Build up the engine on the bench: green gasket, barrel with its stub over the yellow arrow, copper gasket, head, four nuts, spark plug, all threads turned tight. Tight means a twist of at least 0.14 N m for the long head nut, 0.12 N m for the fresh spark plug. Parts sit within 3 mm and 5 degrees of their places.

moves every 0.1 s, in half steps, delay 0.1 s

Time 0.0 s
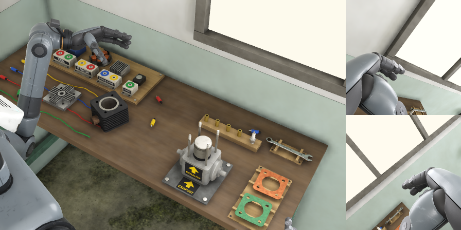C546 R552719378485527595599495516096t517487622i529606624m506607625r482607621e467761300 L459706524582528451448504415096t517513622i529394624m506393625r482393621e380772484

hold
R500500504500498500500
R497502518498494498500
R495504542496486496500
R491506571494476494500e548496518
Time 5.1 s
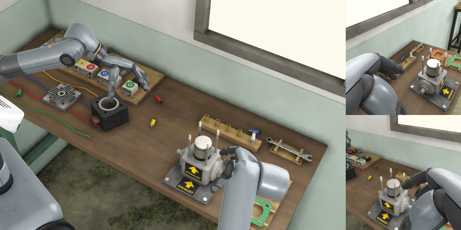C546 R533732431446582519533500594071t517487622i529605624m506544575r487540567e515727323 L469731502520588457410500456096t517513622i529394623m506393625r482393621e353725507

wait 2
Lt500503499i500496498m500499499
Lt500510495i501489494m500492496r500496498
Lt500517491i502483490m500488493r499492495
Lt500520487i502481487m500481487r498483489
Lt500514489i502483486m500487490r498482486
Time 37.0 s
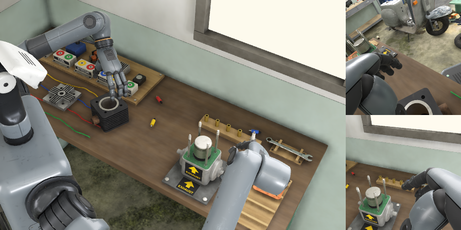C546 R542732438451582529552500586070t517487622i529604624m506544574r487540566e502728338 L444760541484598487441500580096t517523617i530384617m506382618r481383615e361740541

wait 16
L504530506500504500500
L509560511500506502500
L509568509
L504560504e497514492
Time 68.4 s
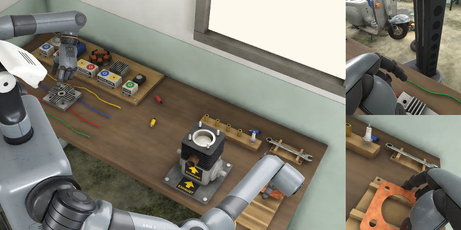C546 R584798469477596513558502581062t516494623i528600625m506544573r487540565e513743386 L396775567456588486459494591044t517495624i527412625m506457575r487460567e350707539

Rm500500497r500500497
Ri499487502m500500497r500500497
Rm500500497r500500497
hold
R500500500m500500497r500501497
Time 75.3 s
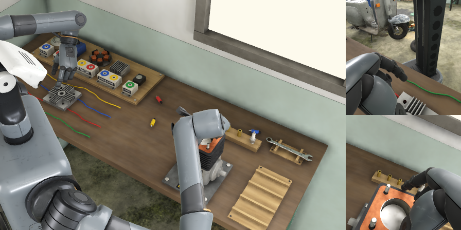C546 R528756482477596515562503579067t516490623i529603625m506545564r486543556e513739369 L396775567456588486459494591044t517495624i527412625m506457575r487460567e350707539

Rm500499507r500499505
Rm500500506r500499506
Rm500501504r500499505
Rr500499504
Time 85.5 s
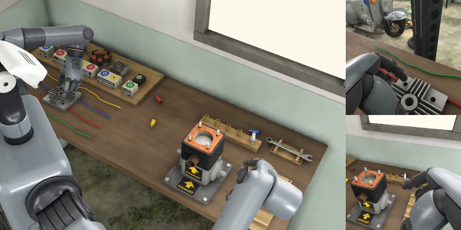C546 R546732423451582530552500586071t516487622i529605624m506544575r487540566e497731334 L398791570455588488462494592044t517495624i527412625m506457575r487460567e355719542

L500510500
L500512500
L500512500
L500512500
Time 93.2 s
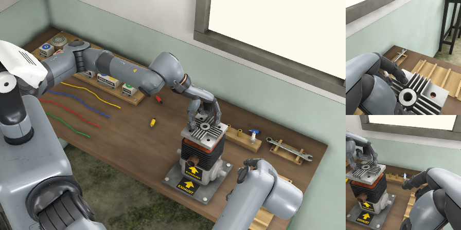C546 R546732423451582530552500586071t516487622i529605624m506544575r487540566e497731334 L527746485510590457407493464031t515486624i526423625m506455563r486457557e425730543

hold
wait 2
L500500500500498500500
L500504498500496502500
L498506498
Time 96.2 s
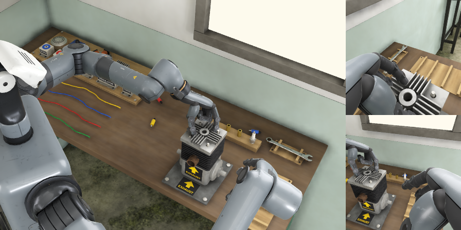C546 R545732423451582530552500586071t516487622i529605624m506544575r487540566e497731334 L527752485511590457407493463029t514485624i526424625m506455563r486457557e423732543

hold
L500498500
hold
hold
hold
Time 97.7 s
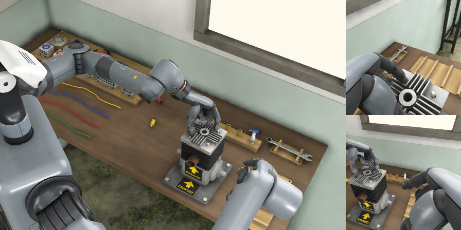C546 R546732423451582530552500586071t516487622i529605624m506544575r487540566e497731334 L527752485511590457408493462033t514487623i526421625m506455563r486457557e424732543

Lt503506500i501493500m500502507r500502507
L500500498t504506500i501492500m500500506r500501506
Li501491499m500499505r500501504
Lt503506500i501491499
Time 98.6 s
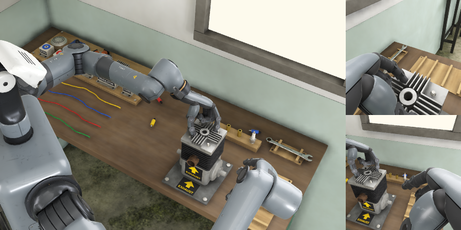C546 R545732423451582530552500586071t516487622i529605624m506544575r487540566e497731334 L527752485510590457407493463034t517487623i527419625m506456575r487460567e424732543

L502478498
L502460498t501508500i501488499
L502452500t499502500i500496500
L500458500t499487500i499515500m500500499r500500499
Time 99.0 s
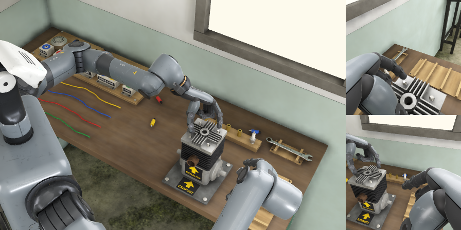C546 R546732423451582530552500586071t516487622i529605624m506544575r487540566e497731334 L527746485511590457408493462047t519495623i528407624m506456575r487460567e425730543

L500476500t498495500i499506500m500500501r500499500
Lt499498500i500505500
Lt500494500i500508500m500500499
L500500500t500502500i500501500m500500499
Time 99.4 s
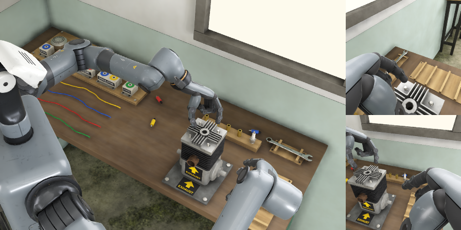C546 R546732423451582530552500586071t516487622i529605624m506544575r487540566e497731334 L527742485511590457408493462036t517489624i527416625m506456575r487459567e426728543

Lt500502500i500499500m500500499r500501500
Lm500500501
hold
hold
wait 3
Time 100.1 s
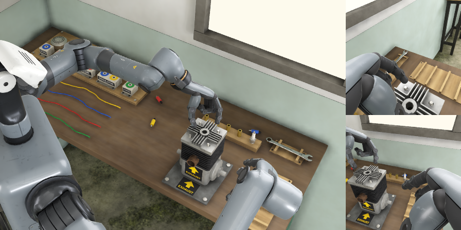C546 R546732423451582530552500586071t516487622i529605624m506544575r487540566e497731334 L527742485511590457408493462036t517490624i527418625m506456575r487460567e426728543

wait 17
L504498520504506500500t500495500i500504500
L507498542510514499500t500489500i499510500
L511498563516522499500t500488500i499512500
L514498579520528498500t500490500i499512500
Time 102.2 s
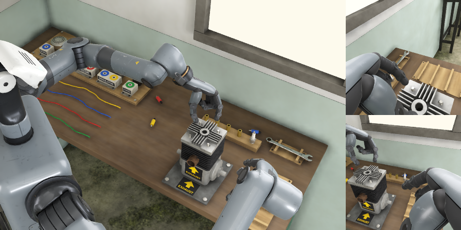C546 R546732423451582530552500586071t516487622i529605624m506544575r487540566e497731334 L528742491508592461405495469026t517483624i526424625m506456575r487460567e425726544

L515498585522530496500t500492500i500505500
L515498585522530496500t500498500i500505500
L514502583522530498500t500497500
L514506583522530498500t500495499i499507499m500500499
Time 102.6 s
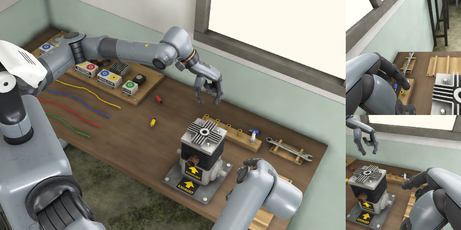C546 R546732423451582530552500586071t516487622i529605624m506544575r487540566e497731334 L531741510502597476400500491014t517475624i525433625m506456575r487460567e423723545

L515516585522530496500t500498500i500501500m500500499
L513530583522528496500m500500501
L510552575520526496500m500500501e502502500
L509572563518524499500
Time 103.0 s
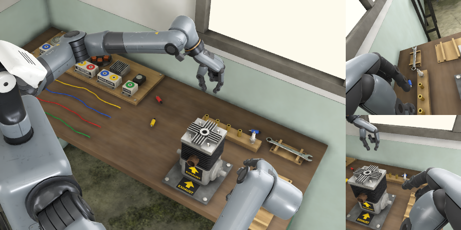C546 R546732423451582530552500586071t516487622i529605624m506544575r487540566e497731334 L534745527500599489401501511010t517472624i525436625m506456575r487460567e423721545

L508588546514516499500
L504600528508510497500
L501604512
L500600504502500500500
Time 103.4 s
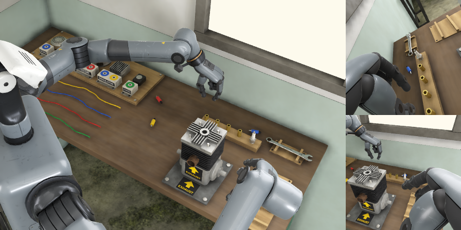C546 R546732423451582530552500586071t516487622i529605624m506544575r487540566e497731334 L535764538500600499403500524011t517473624i525435625m506456575r487460567e424727544

L500582500502500500500
L500558498
L498530498
L498508500
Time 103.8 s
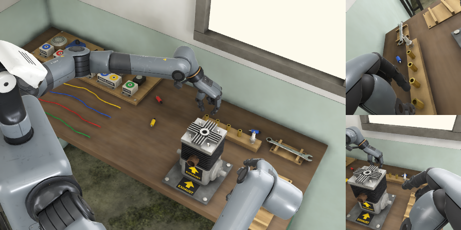C546 R546732423451582530552500586071t516487622i529605624m506544575r487540566e497731334 L535783538500600500403500525011t517473624i525435625m506456575r487460567e423734542

hold
hold
hold
L502518502
L504534502
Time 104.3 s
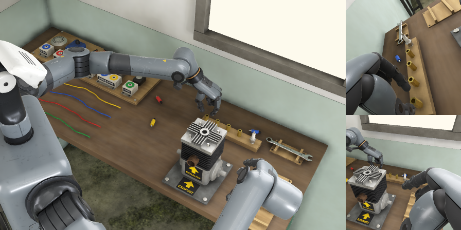C546 R546732423451582530552500586071t516487622i529605624m506544575r487540566e497731334 L535784539500600500403500525011t517473624i525435625m506456575r487460567e423735542

L502536502
L500526500
L500512500
L500502500
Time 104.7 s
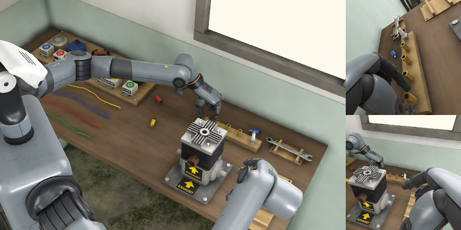C546 R546732423451582530552500586071t516487622i529605624m506544575r487540566e497731334 L536791539500600500403500525011t517473624i525435625m506456575r487460567e424738541

hold
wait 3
Lt500494500i499505500
hold
Lt500494500i499506500
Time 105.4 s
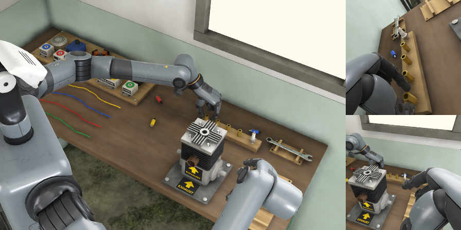C546 R546732423451582530552500586071t516487622i529605624m506544575r487540566e497731334 L536790539500600500403500525009t517472624i525436625m506456575r487460567e424738541

Lt500494500i499506500
L500500500500502500500t500500499i499506500
Lt501497499i500504499
Lt501492497i499507496m500500498r500499498
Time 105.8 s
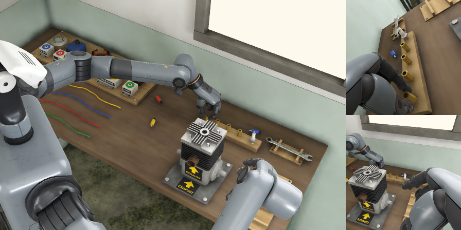C546 R546732423451582530552500586071t516487622i529605624m506544575r487540566e497731334 L536790539500600500403500525002t516467624i524442626m506456575r487460567e424738541

Lt501487496i499509495m500500497r500500497
L500492500i499509496m500500497r500500497e498488504
L500480500t502489497m500500497r500500497
L500452500t503490498m500500497r500500497
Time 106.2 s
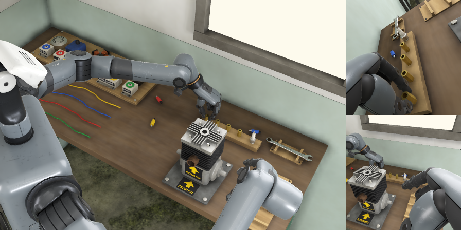C546 R546732423451582530552500586071t516487622i529605624m506544575r487540566e497731334 L536790539500600500403500526000t515466623i524443624m506456573r487460564e424737541

L498426500m500500497r500500497
L500406500
L500398500m500500497r500500497
L500396498
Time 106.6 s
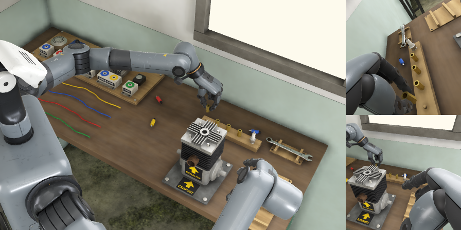C546 R546732423451582530552500586071t516487622i529605624m506544575r487540566e497731334 L536775539500600500403500525000t515466624i524443625m506456569r487460560e424731543

L500396498500498500500t504490497m500500497r500499498
L501398490500492500500
L500404478500484502500m500500497r500499499e506454504
L501422464500474502500
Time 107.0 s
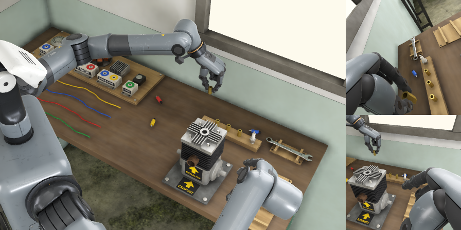C546 R546732423451582530552500586071t516487622i529605624m506544575r487540566e497731334 L536753538500600500403500523000t516466624i524443625m506456566r487459558e425722544

L502444454500466500500
L502466452500464500500t503488497i499512496m500499499r500499499
L500478452500464500500
L500488452498464500500
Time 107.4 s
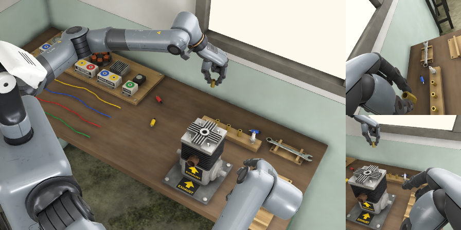C546 R546732423451582530552500586071t516487622i529605624m506544575r487540566e497732334 L536739529500600501400500499000t516465624i524442625m506456563r487458557e427716544

L502492450500464500500i499512495
L502498450500464502500
L502500450500464502500
L502500450500462500500
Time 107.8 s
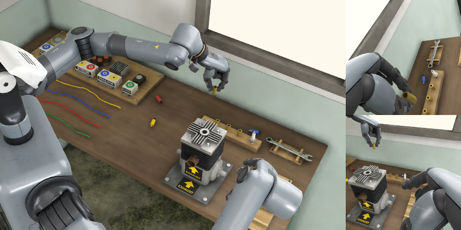C546 R546732423451582530552500586071t516487622i529605624m506544575r487540566e497732334 L536737518500600500404500472000t516466624i524443625m506455563r486458556e431715542

L500500450500464500500
L500500452500464500500
L500500452500464500500
L502500450500464502500
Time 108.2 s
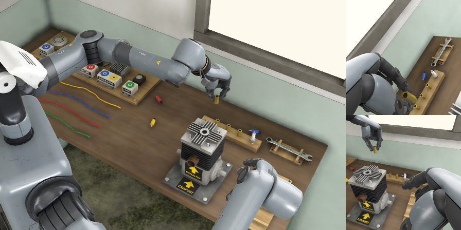C546 R546732423451582530552500586071t516487622i529605624m506544575r487540566e497732334 L537737507500600500416500446000t516466624i524443625m506455563r486458556e439715537

L502500450500464502500
L500500450502464500500
L500502450502464500500e539478457
Re500496500 L500508450500464500500e535468457
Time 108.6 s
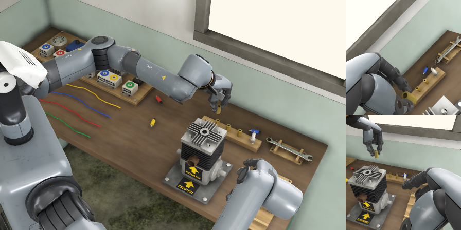C546 R546732423451582530552500586071t516487622i529605624m506544575r487540566e497732334 L537738496500600500434500425000t516466624i524443625m506455563r486458556e448714528

L500516454500466500500e531472459
Re500498500 L500526472500478502500e518480475
L501528490e504484494
L500520498500498500500e498492502
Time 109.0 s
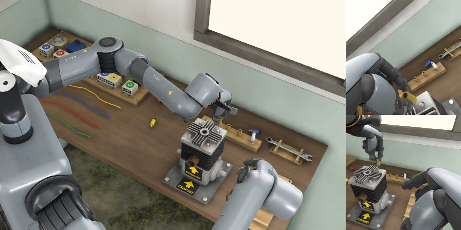C546 R546732423451582530552500586071t516487622i529605624m506544575r487540566e496731334 L537741487500600501454500411000t516466624i524443625m506455563r486458556e455708520

hold
hold
hold
hold
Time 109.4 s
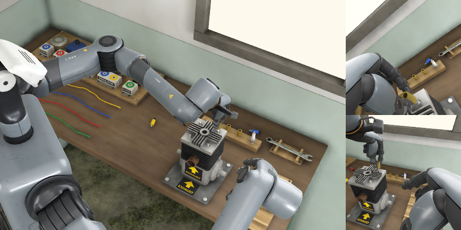C546 R546732423451582530552500586071t516487622i529605624m506544575r487540566e497731334 L537744487500600501455500411000t516466624i524443625m506455563r486458556e455707520

hold
L500500502
hold
hold
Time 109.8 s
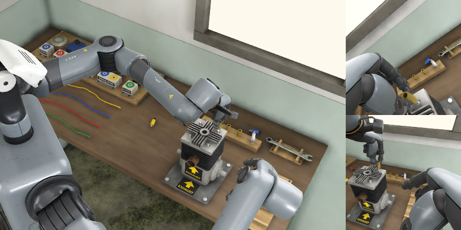C546 R546732423451582530552500586071t516487622i529605624m506544575r487540566e497731334 L538744487500600501455500411000t516466624i524443625m506455563r486458556e455707520

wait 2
L500500500
L500502500
L502506500498500498500e498494502
L502510500e496490504
L500510502t504488496e498490502
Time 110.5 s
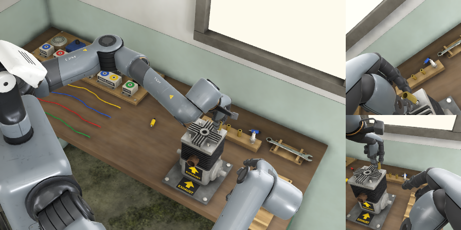C546 R546732423451582530552500586071t516487622i529605624m506544575r487540566e497731334 L538745487500600500455500411000t516466624i524443625m506455563r486458556e454707520

L498510500e498492502
L498510500
L500510500
L500510500
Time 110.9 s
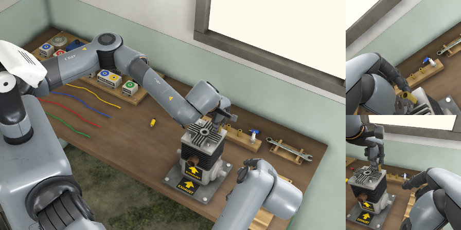C546 R546732423451582530552500586071t516487622i529605624m506544575r487540566e497731334 L538747487500600500455500411000t517466624i524443625m506455563r486458556e454705520

L500512500
L500498500
hold
hold
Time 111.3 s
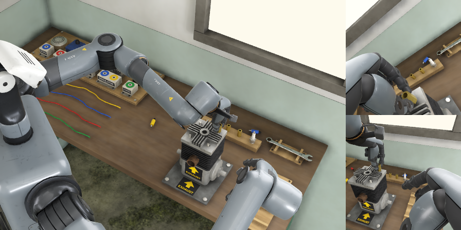C546 R545732423451582530552500586071t516487622i529605624m506544575r487540566e497731334 L538747487501600500455500411000t517466624i524443625m506455563r486458556e454706520

hold
L498500500
hold
L500500500500508500500
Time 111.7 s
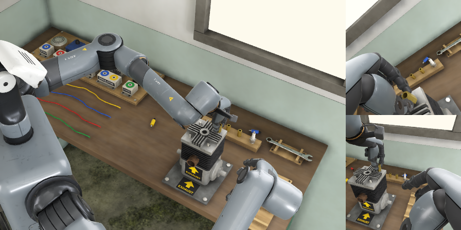C546 R546732423451582530552500586071t516487622i529605624m506544575r487540566e497731334 L538747487501600500455500411000t517466624i524443625m506455563r486458556e454706520

L500500502500534500500
L500500504500562500500
L500500504500574498500
L502500504500576498500e454500550
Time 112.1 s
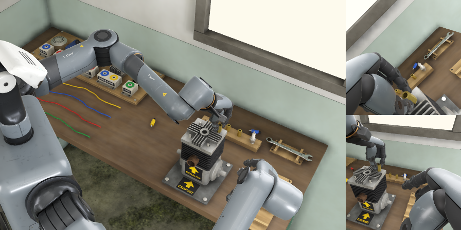C546 R546732423451582530552500586071t516487622i529605624m506544575r487540566e497731334 L538747487500600500428500430000t517466624i524443625m506455563r486458556e450706526

L502500502500574500500
L502500500498574500500
L504498500498576498500
L502498502498568498500e474504522
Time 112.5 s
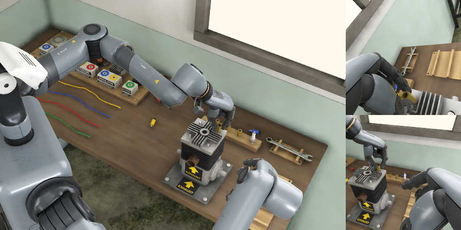C546 R546732423451582530552500586071t516487622i529605624m506544575r487540566e497732334 L539747487500600500402500480000t517466624i524443625m506455563r486458556e441707535

L500500502498538498500
L500500502500512500500
hold
hold
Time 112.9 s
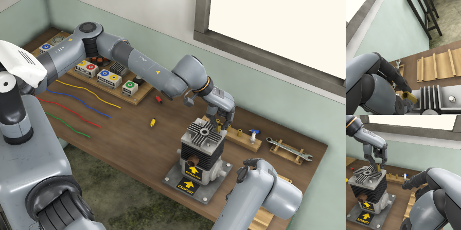C546 R546732423451582530552500586071t516487622i529605624m506544575r487540566e497731334 L539747487500600500400500506000t517466624i524443625m506455563r486458556e438708538

L500500500t502491497i499508497
Lt501497499i500502499
Lt500501500i500499500
Lt500502500i500499500
